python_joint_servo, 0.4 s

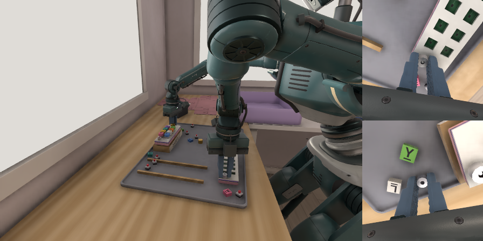R joints 91 45 -115 78 -83 66 -128, 527 -309 18, -1 1 -100, 36 93 0, 15. L joints 107 23 -130 127 -97 55 -163, 307 96 40, 0 1 -100, -99 -12 0, 14. Torso joints 337. Base. Camera 376 629 390, 11 -94 -33, -99 -12 0
right.servo_j([1.584, 0.785, -2.013, 1.353, -1.452, 1.152, -2.238])
right.gripper.move(0.015)
left.servo_j([1.862, 0.405, -2.265, 2.215, -1.698, 0.960, -2.836])
left.gripper.move(0.014)
torso.move(0.337)
base.move(0.000, 0.000, 0.000)

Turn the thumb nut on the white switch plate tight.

right.servo_j([1.593, 0.789, -2.011, 1.360, -1.451, 1.161, -2.236])
right.gripper.move(0.009)
left.servo_j([1.872, 0.408, -2.259, 2.220, -1.687, 0.965, -2.848])
left.gripper.move(0.029)
